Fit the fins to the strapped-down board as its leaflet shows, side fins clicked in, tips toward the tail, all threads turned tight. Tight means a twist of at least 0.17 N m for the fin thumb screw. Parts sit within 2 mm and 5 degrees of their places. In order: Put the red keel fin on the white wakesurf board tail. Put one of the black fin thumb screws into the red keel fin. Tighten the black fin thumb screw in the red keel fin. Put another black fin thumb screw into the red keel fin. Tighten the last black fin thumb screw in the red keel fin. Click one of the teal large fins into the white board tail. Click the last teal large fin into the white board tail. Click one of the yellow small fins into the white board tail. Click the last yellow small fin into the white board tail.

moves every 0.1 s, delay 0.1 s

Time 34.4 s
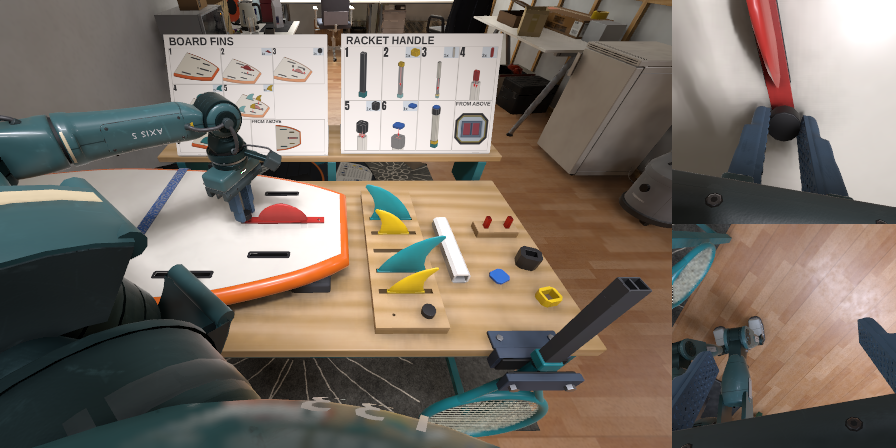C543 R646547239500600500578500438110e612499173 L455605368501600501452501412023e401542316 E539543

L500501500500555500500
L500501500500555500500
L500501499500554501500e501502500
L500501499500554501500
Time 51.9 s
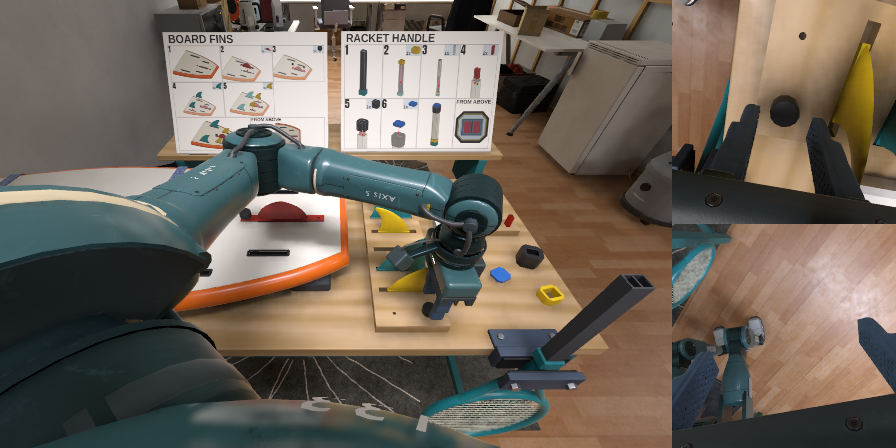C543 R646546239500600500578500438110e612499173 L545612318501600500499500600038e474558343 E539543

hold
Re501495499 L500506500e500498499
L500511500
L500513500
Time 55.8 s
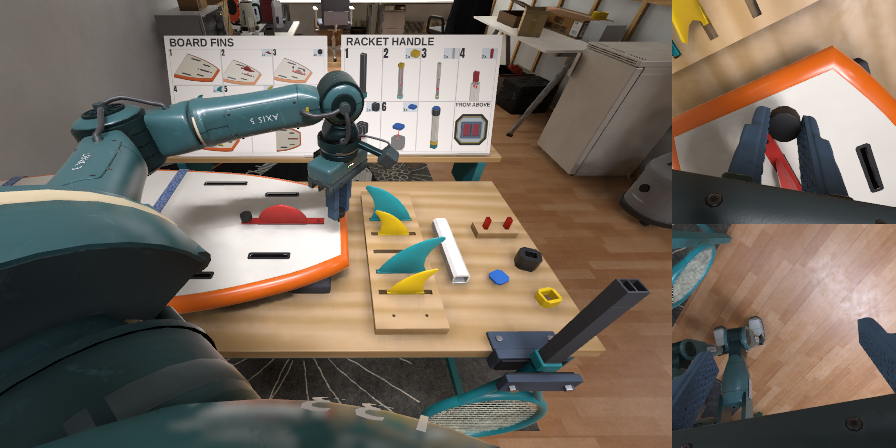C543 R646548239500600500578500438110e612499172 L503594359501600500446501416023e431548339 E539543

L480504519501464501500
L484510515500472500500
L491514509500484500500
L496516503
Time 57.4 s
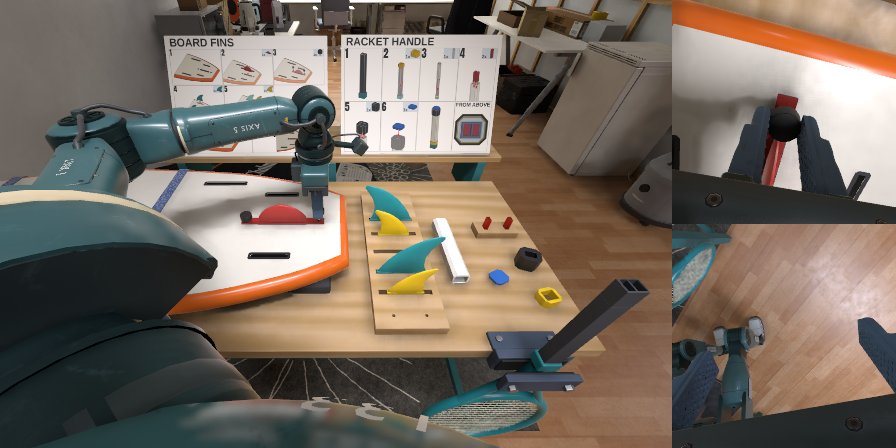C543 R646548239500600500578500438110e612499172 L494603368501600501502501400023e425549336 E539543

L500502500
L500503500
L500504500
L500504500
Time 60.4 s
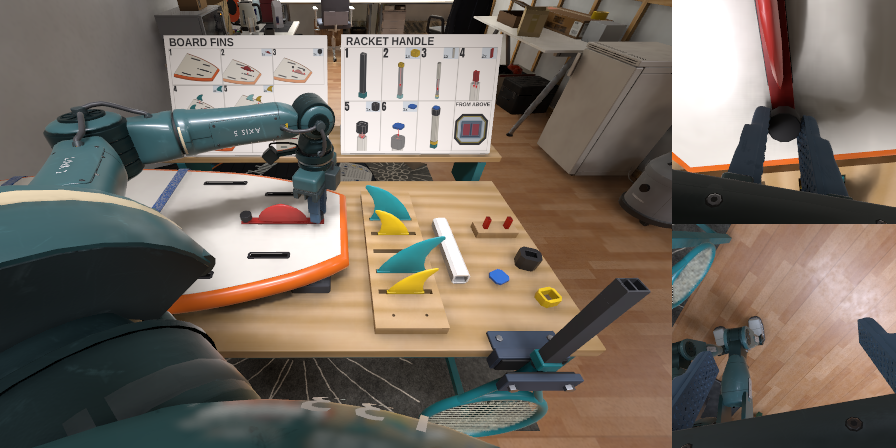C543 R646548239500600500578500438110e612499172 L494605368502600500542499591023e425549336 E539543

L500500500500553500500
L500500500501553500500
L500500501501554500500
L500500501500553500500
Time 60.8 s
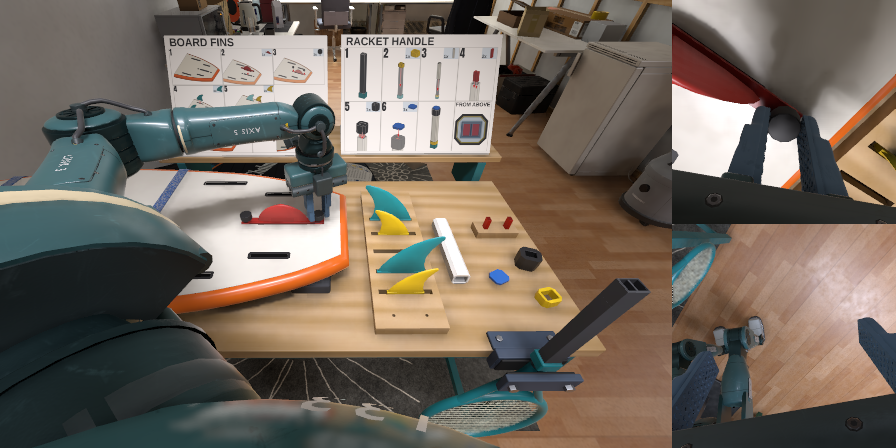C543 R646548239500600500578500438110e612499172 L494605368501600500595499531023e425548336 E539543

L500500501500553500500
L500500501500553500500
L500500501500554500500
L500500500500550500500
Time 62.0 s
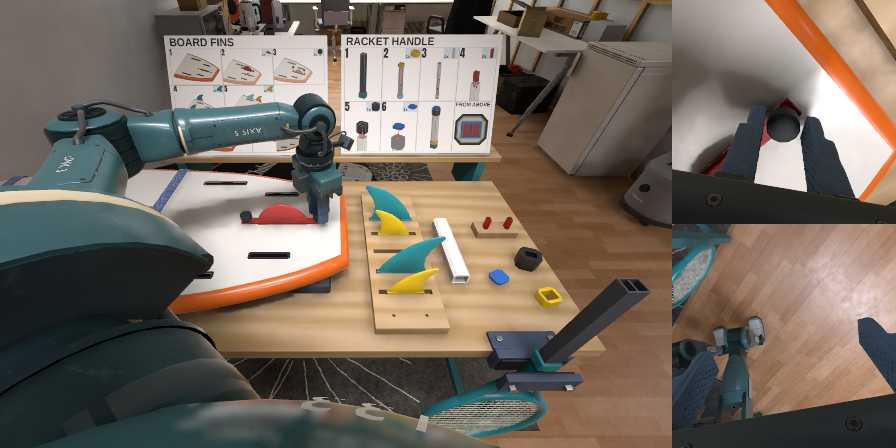C543 R646548239500600500578500438110e612499172 L494605368501600500558500418030e425548336 E539543

L500500500500447500500
L500501500500445500500
L500500500500445500500
L500500500500445500500
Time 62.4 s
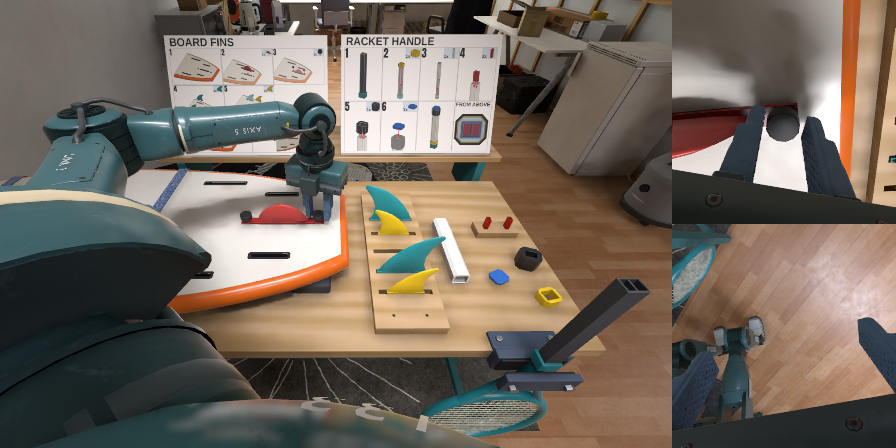C543 R646548239500600500578500438110e612499172 L494605368501600500598499478030e426547336 E539543

L500500500500446500500
L500500500500446500500
L500500500500445500500
L500500500501446500500e500499500
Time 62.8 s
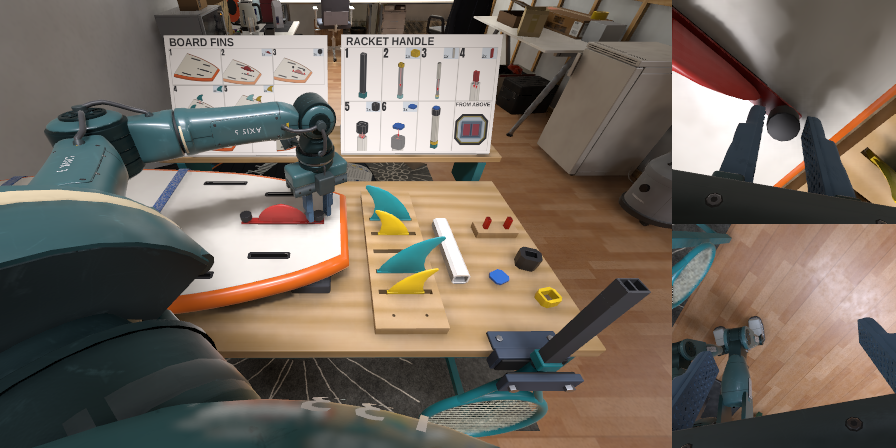C543 R646548239500600500578500438110e612499172 L494605368501600500575499566030e426548336 E539543

L500500500501446500500
L500500500500445500500
L500500500500445500500
L500500500500445500500
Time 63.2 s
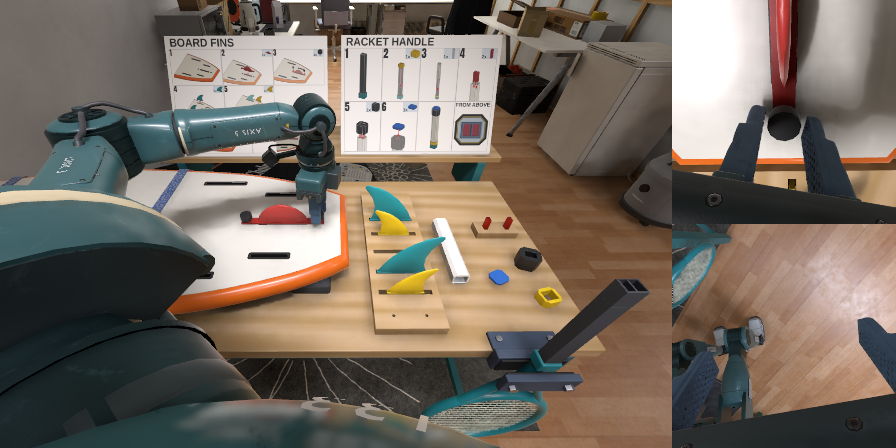C543 R646548239500600500578500438110e612499172 L494605368501600501512499599030e425549336 E539543

L500500500500445500500e499497500
L500500500500446500500
L500500500500445500500
L500500500500446500500
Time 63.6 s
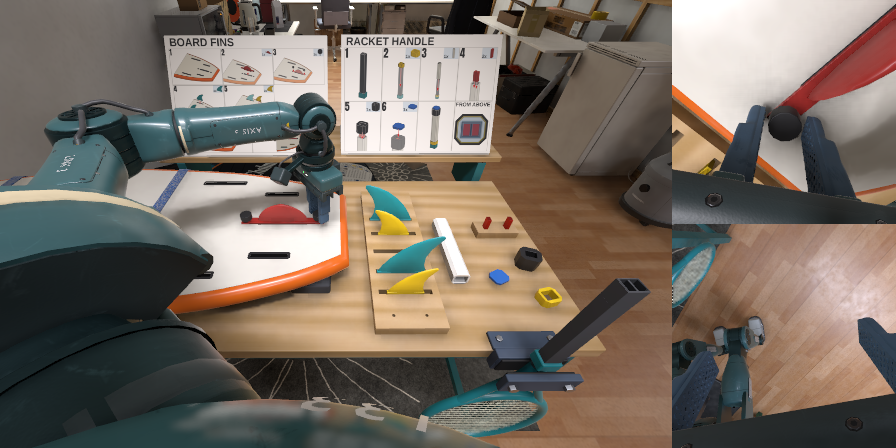C543 R646548239500600500578500438110e612499172 L494605368501600501435500576030e426548336 E539543

L500500500501446500500
L500500500501445500500
L500500500500445500500
L500500500500445500500
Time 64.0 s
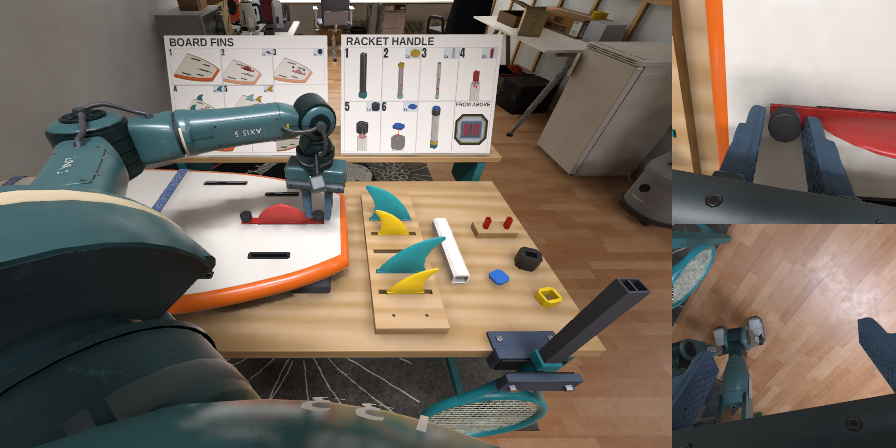C543 R646548239500600500578500438110e612499172 L494605368501600501400501503030e425549336 E539543

L500500500500445500500
L500500500500445500500e499497500
L500500500500445500500
L500500500500445500500
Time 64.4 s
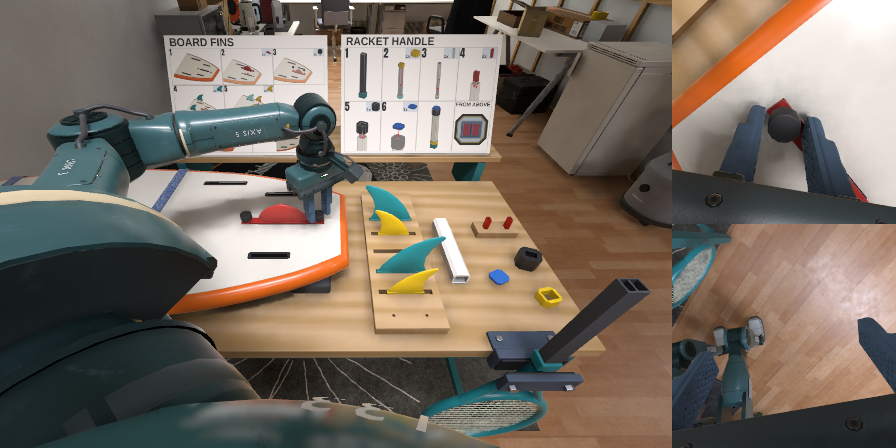C543 R646548239500600500578500438110e612499172 L494605368501600501431501428030e426549336 E539543

L500501500500445500500
L500500500500450500500
L500499500500469500500
L500500500500489500500
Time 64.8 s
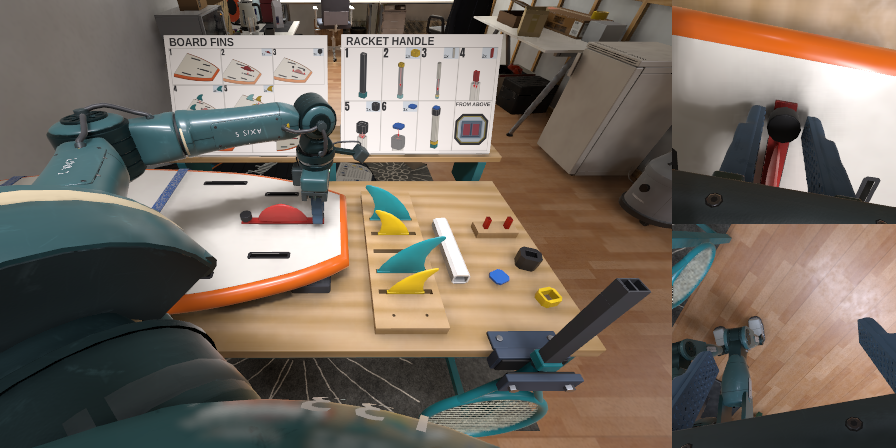C543 R646548239500600500578500438110e612499172 L494605368501600501505501400030e426549336 E539543

hold
hold
L500500500500501500482
hold
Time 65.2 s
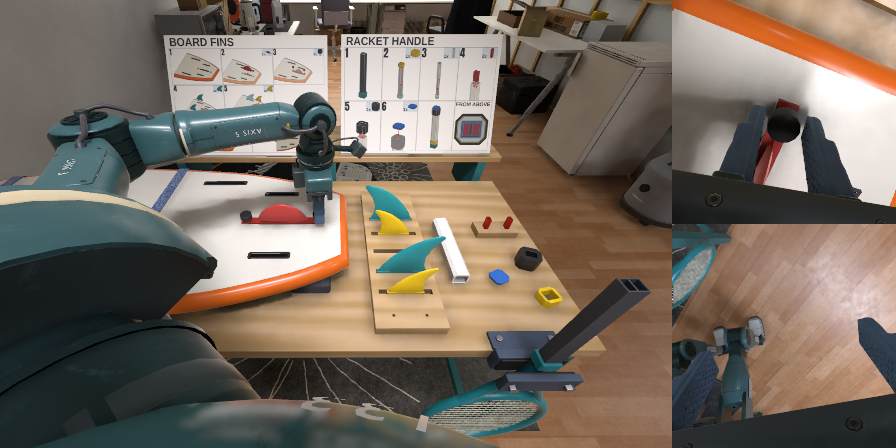C543 R646548239500600500578500438110e612499172 L494605368501600501515501401030e426549336 E539543

L499501499
hold
L499501500500504500500
L499501500500523500500
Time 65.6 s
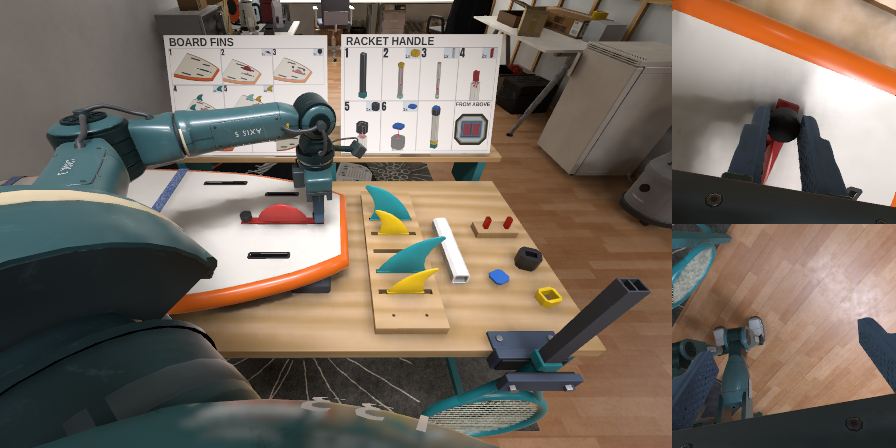C543 R646548239500600500578500438110e612499172 L494605368501600501514501401023e425549336 E539543

L499501500500543500500
L499501500500552500500
L499501500500555500500
L499501500500555500500
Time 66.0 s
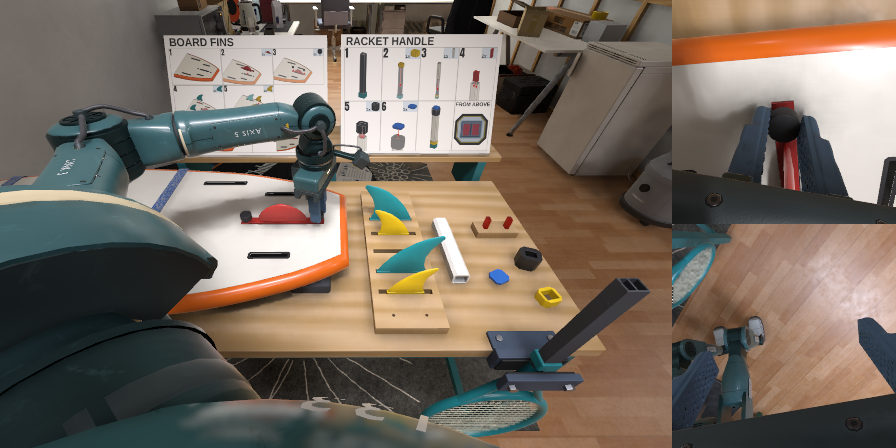C543 R646548239500600500578500438110e612499172 L494605368501600501460501408023e425549336 E539543

L499501500500554501500e499496500
L499501500500555501500
L499501500500555501500
L499501500500555501500
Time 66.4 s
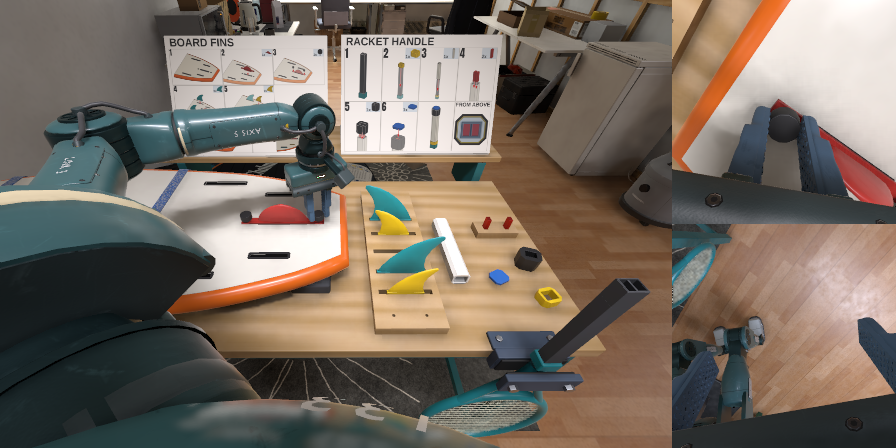C543 R646548239500600500578500438110e612499172 L494605368501600501405501467023e425549336 E539543

L500501500500555501500
L500501500500555501500
L500501500500555501500
L500501500500555501500
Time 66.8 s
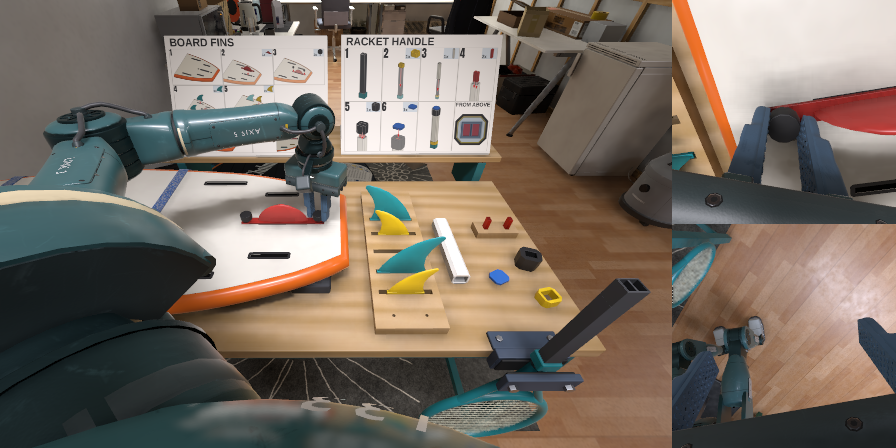C543 R646548239500600500578500438110e612499172 L494605368501600501412501548023e425549336 E539543

L500501500500555501500
L500501500500555501500
L500501500500555501500e501496501
L501501500500555500500
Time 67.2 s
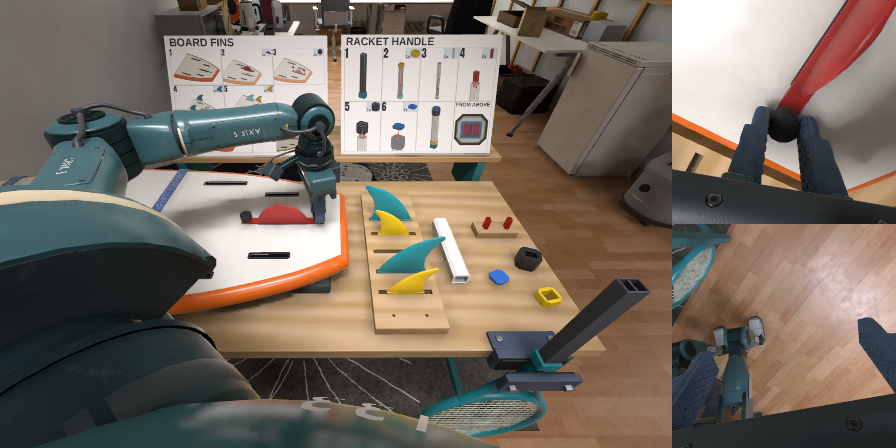C543 R646548239500600500578500438110e612499172 L494605368501600501477500597023e425549336 E539543

L501501500500554500500
L500501500500555500500
L500501499500555500500
L500501499500555500500
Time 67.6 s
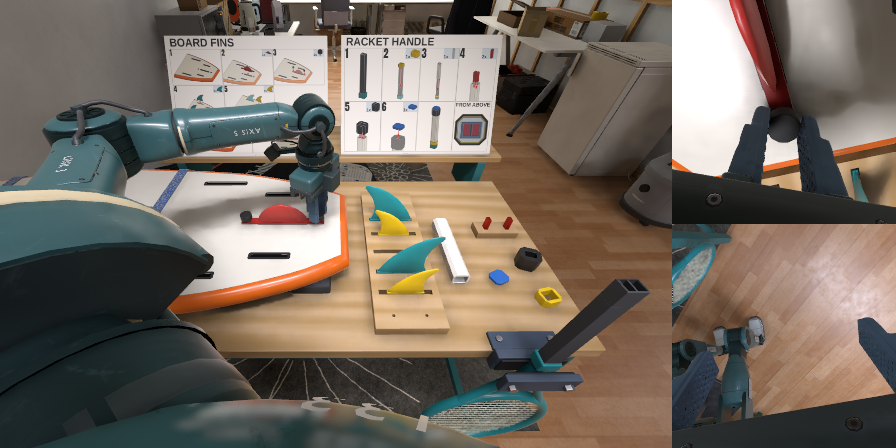C543 R646548239500600500578500438110e612499172 L494605368501600501556499583023e425548336 E539543

L500501499500556500500
L500501499500556500500
L500501499500555501500
L500501499500554501500
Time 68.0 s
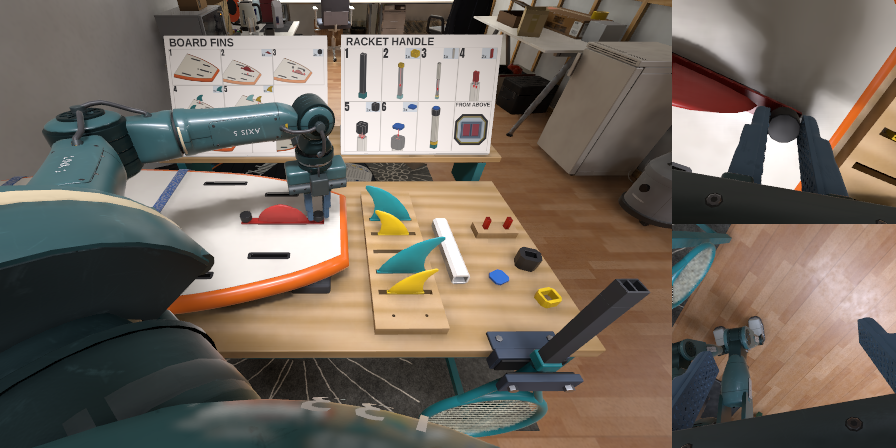C543 R646548239500600500578500438110e612499172 L494605368501600501600499504023e425548336 E539543

L500501499499555501500e501497501
L500501499499555501500
L499501499500552501500
L499501499500531501500
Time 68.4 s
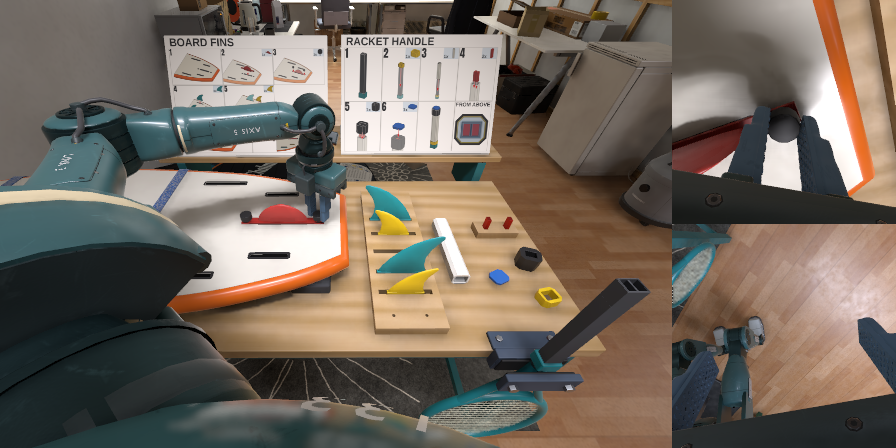C543 R646548239500600500578500438110e612499172 L494605368501600501577499436023e425547336 E539543

L499501499500511501500
hold
hold
L499501499500499501510
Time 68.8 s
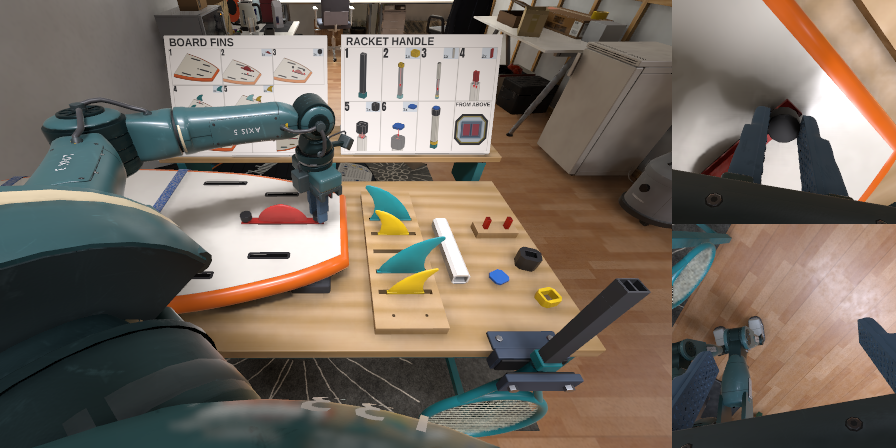C543 R646548239500600500578500438110e612499172 L494605368501600501556500417023e425547336 E539543

L499501499500499501507
hold
L501500500500500500500
L501500500500496500500
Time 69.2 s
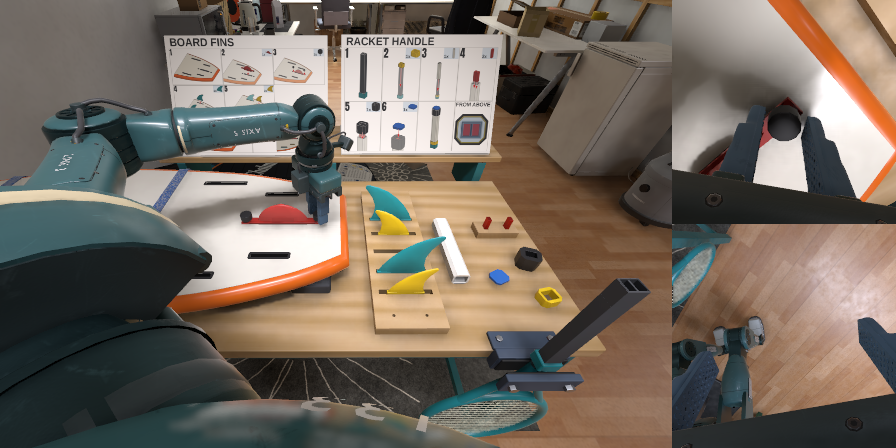C543 R646548239500600500578500438110e612499172 L494606368501600501556500417030e425547336 E539543

L500500501500477500500
L500500501500456500500
L500500500500447500500
L500500500501446500500
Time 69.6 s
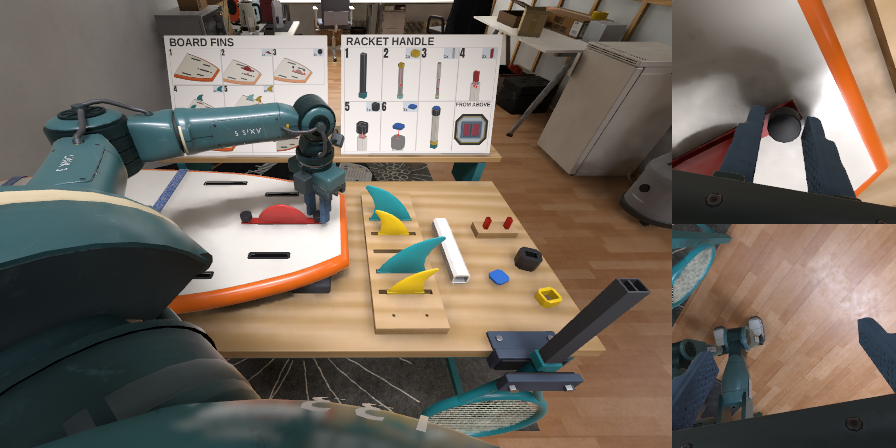C543 R646548239500600500578500438110e612499172 L494606368501600500581500441030e426548336 E539543

L500500500501445500500
L500500497499445500500e499496500
L500499498500445500500
L500499500500445500500
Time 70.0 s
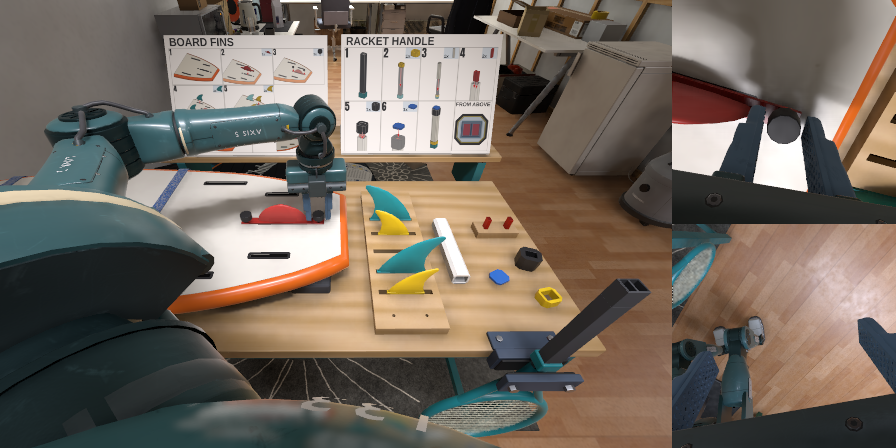C543 R646548239500600500578500438110e612499172 L494606368501600501598499519030e426548336 E539543

L499501500500445500500
L500500500500445500500
L500500500501445500500
L500500500501445500500
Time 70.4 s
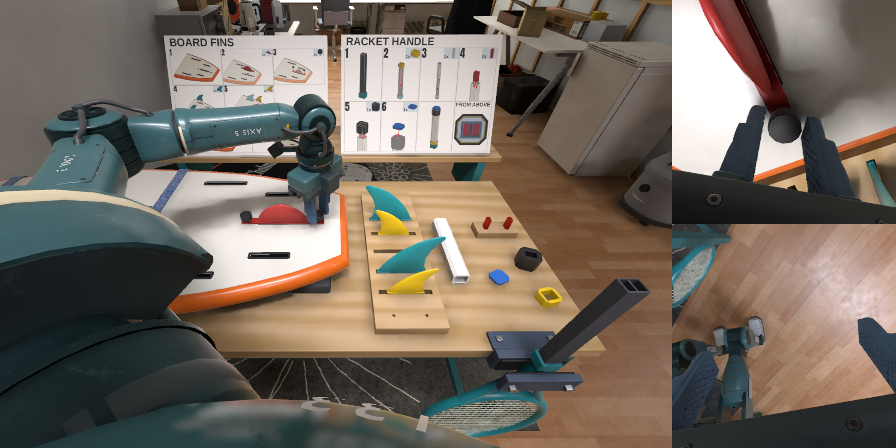C543 R646548239500600500578500438110e612499172 L494606368501600500551499586030e426548336 E539543

L500500500500445499500
L500500500500445499500
L500500500500445500500
L500500500500446500500
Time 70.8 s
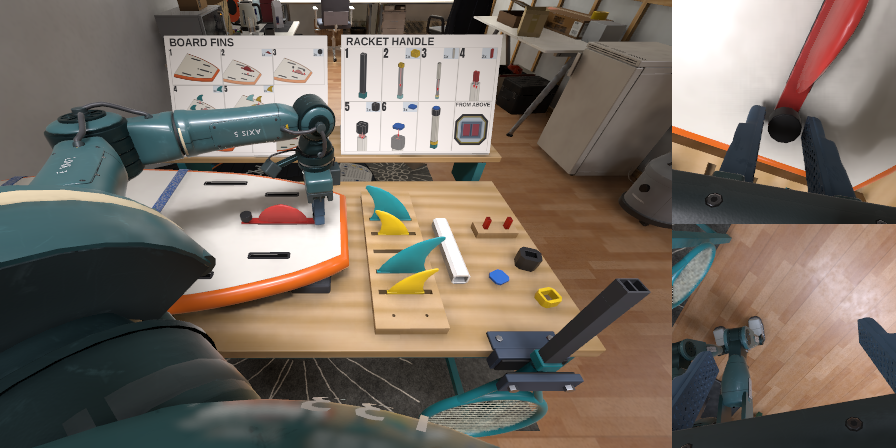C543 R646548239500600500578500438110e612499172 L494606368501600501471500596030e425549336 E539543

L500500500500445500500e501496501
L500500500500445500500
L500500500501445500500
L500500500500445500500
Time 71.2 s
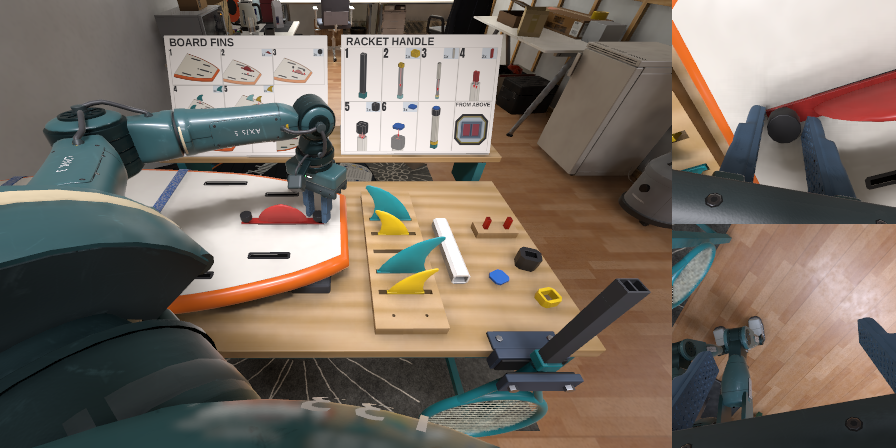C543 R646548239500600500578500438110e612499172 L494606368501600501406501533030e425548336 E539543

L500500498499446500500
L500500499500446500500
L500500500500445500500
L499501499499445500500
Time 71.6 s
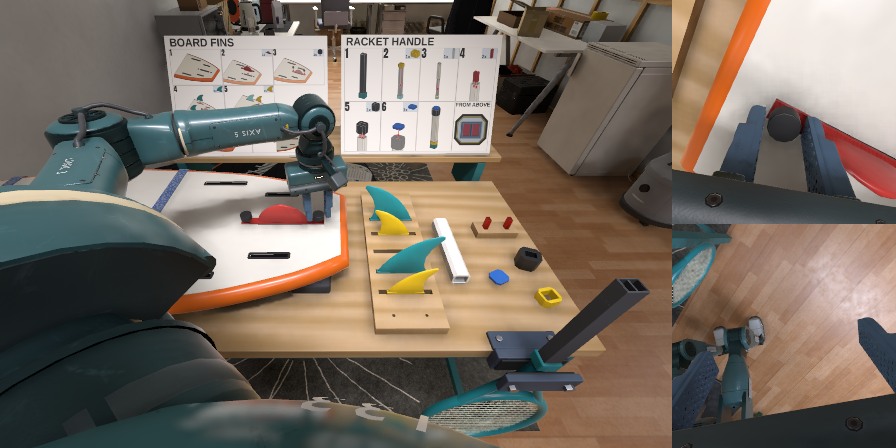C543 R646548239500600500578500438110e612499172 L494605368501600501407502462030e425549336 E539543

L500500499500445500500
L500500500500445500500
L501500500500445500500
L500500500500449500500e501497501
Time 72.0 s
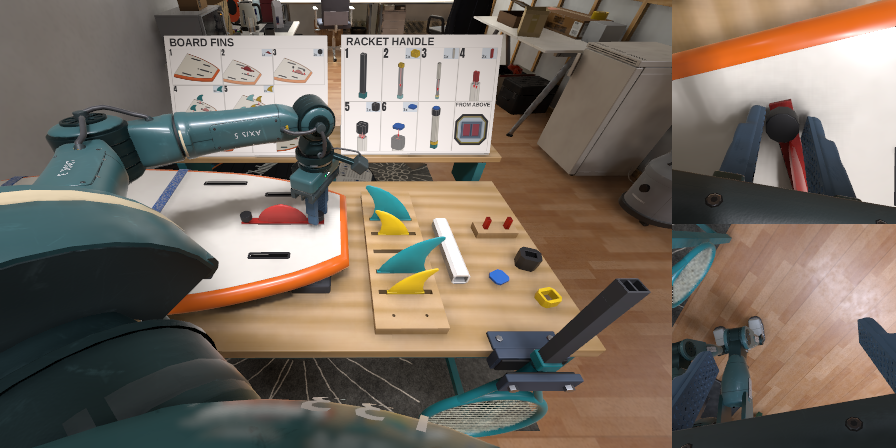C543 R646548239500600500578500438110e612499172 L494606368501600501466501406030e425550336 E539543

L500500500500469500500
L500499500500489500500
L500500500
hold
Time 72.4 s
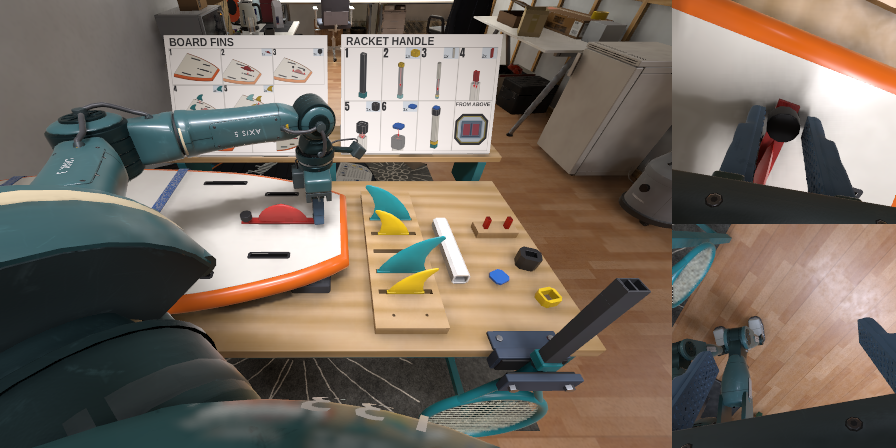C543 R646548239500600500578500438110e612499172 L494605368501600501514501401030e425549336 E539543

L500500500500500500482
L500500500
hold
L500500500
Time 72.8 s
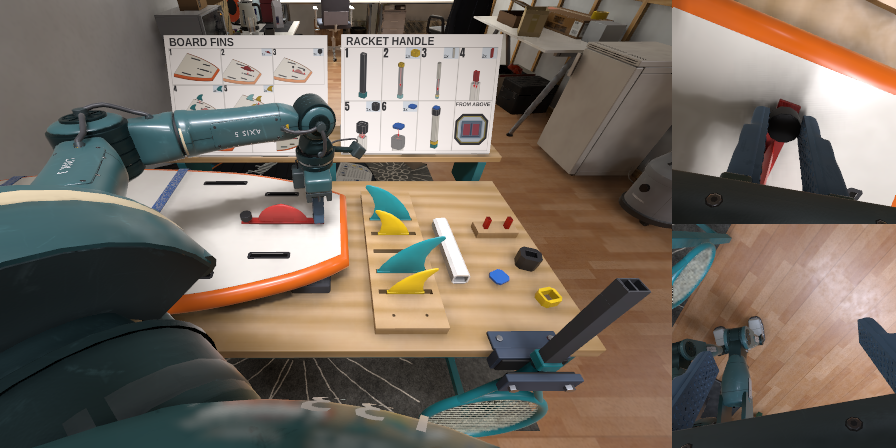C543 R646548239500600500578500438110e612499172 L494605368501600501515501401024e425549336 E539543

L500500500500504500500
L500500500500524500500
L500500500500544500500
L500500500499553500500
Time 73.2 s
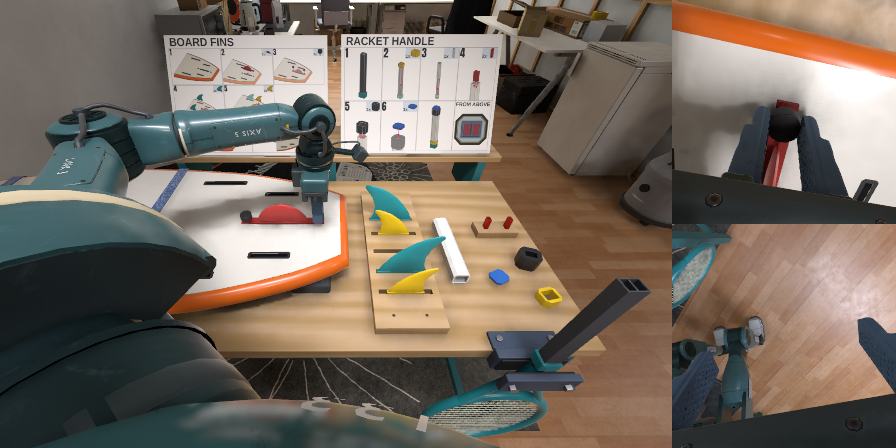C543 R646548239500600500578500438110e612499172 L494605368501600501490501401023e425549336 E539543

L500500500499555500500
L500500500500554500500
L500500500500554500500
L500500500500555501500
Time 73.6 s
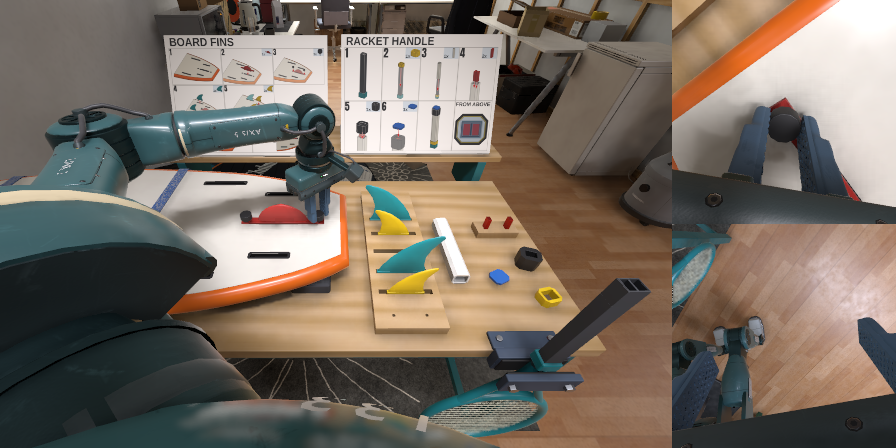C543 R646548239500600500578500438110e612499172 L494605368501600501414501449023e425549336 E539543

L500500500500555501500
L500500500500554501500
L500500500500554501500e501496501
L500500500500555501500
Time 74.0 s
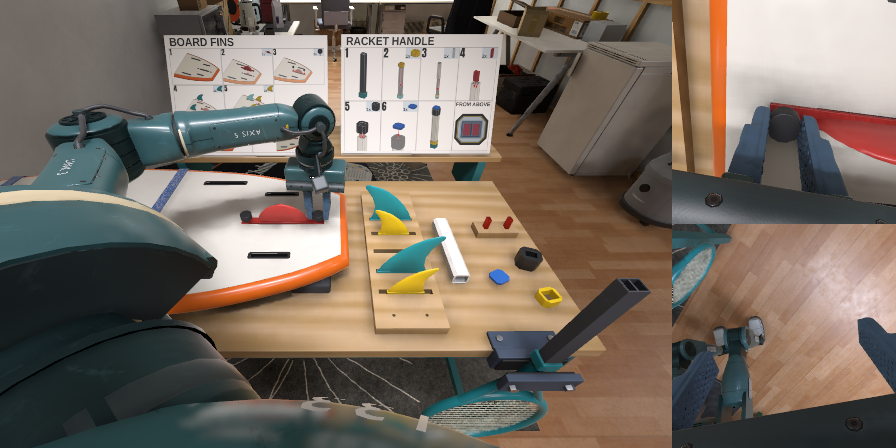C543 R646548239500600500578500438110e612499172 L494606368501600501402501519023e425549336 E539543

L500500500500555501500
L500500500500555501500
L500500500500555501500
L500500500500554501500
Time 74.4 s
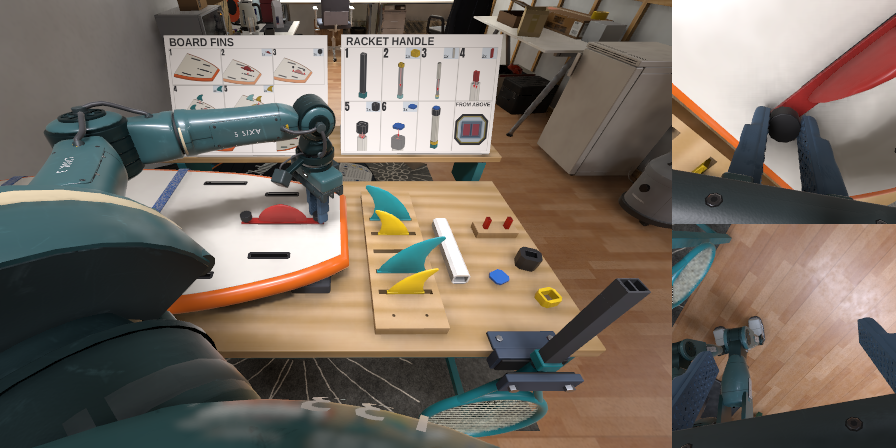C543 R646548239500600500578500438110e612499172 L494606368501600501457500590023e425549336 E539543

L500500500500555500500
L500500500500555500500
L500500500500554500500
L500500500500555500500e499496500
